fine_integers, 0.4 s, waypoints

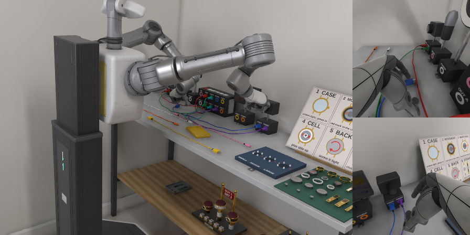R 646 -280 146, 40 42 -81, 72 -70 0, 22, tips 15 24 122, 17 77 124, 7 47 80, -11 44 71. L 642 244 35, 56 12 -82, 21 -98 -1, 34, tips 14 -16 126, 16 -85 126, 7 -47 80, -11 -43 71. Base. Camera -718 -1358 655, 60 73 -32, 78 -62 6
64599,-27967,14577,-25647,-10772,-8205,2223,1528,2377,12214,1696,7719,12364,708,4721,7997,-1077,4366,7107,64173,24351,3471,-29143,-3016,-9244,3424,1367,-1580,12552,1644,-8548,12621,677,-4699,7989,-1082,-4333,7089,0,0,0

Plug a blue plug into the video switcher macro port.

64597,-27965,14579,-25647,-10774,-8209,2181,1542,2371,12213,1697,7722,12360,710,4686,7952,-1077,4379,7124,64085,24243,2427,-29146,-3010,-9259,3440,1341,-1575,12550,1605,-8599,12689,618,-4720,7983,-1084,-4332,7099,0,6,2
